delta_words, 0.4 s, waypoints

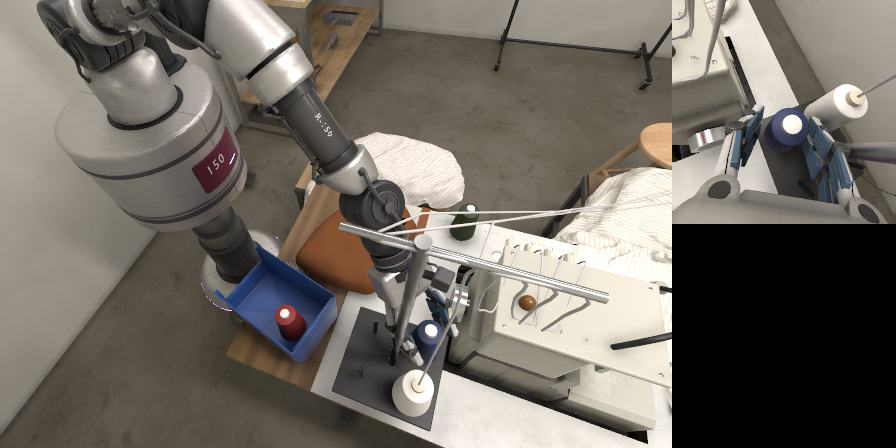R 107 587 163, 34 80 -50, -82 0 -57, 65. Camera 810, -7 83 56, 100 8 0

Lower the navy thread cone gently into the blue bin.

R left 1 near 1 close 40
